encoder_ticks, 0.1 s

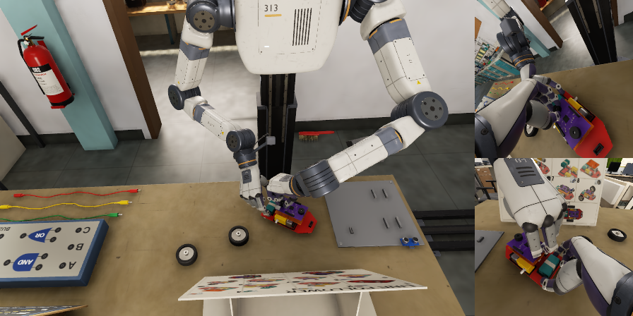R joints -15 24 -36 116 -14 -45 78, 380 -60 25, 17 51 -84, 96 -27 3, 34, tips 20 14 124, 16 83 125, 6 44 73, -10 40 65, -22 40 58. L joints 51 18 -78 83 91 -76 -87, 404 -22 67, 3 -6 -100, 78 63 -1, 7, tips 14 -35 124, 24 -58 125, 3 -55 125, -10 -40 61, -21 -39 55. Torso joints 838. Base. Camera 932 -108 771, -72 -5 -70, -1 100 -7
1876,2320,1639,3363,1887,1535,2932,34,20,14,124,16,83,125,6,44,73,-10,40,65,-22,40,58,2626,2258,1162,2987,3084,1188,1054,7,14,-35,124,24,-58,125,3,-55,125,-10,-40,61,-21,-39,55,838,0,0,2048

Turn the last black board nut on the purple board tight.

1879,2319,1636,3349,1891,1535,2930,32,15,15,124,15,79,125,6,44,72,-10,40,65,-21,40,58,2626,2255,1162,2982,3084,1189,1053,0,19,-64,111,21,-46,120,5,-41,118,-10,-40,58,-21,-39,53,837,0,0,2048
